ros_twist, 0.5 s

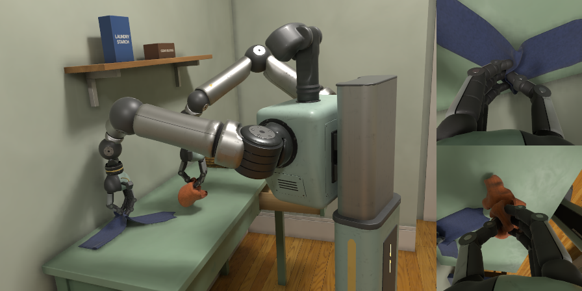R 486 55 913, 0 0 -100, -81 -59 0, 9, tips 0 -20 143, 23 1 145, 0 7 147, -23 1 145. L 644 275 847, -1 -3 -100, 15 99 -3, 0, tips 0 5 142, 23 -3 144, 0 -12 147, -23 -4 144. Base. Camera -427 936 1362, 65 -72 -24, -76 -65 -8

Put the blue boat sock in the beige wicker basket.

right_twist: {linear: {x: 0.000, y: 0.000, z: 0.000}, angular: {x: 0.00, y: 0.00, z: 0.00}}
right_gripper: {position: 0.000}
right_thumb: {thumb_x: 0.000, thumb_y: 0.000, thumb_z: 0.000}
right_index: {index_x: 0.000, index_y: 0.000, index_z: 0.000}
right_middle: {middle_x: 0.000, middle_y: 0.000, middle_z: 0.000}
right_ring: {ring_x: 0.000, ring_y: 0.000, ring_z: 0.000}
left_twist: {linear: {x: 0.001, y: -0.002, z: 0.086}, angular: {x: 0.00, y: 0.00, z: 0.00}}
left_gripper: {position: 0.000}
left_thumb: {thumb_x: 0.000, thumb_y: -0.002, thumb_z: -0.001}
left_index: {index_x: 0.000, index_y: 0.003, index_z: 0.000}
left_middle: {middle_x: 0.000, middle_y: 0.002, middle_z: -0.001}
left_ring: {ring_x: 0.000, ring_y: 0.003, ring_z: 0.000}
cmd_vel: {linear: {x: 0.000, y: 0.000}, angular: {z: 0.000}}
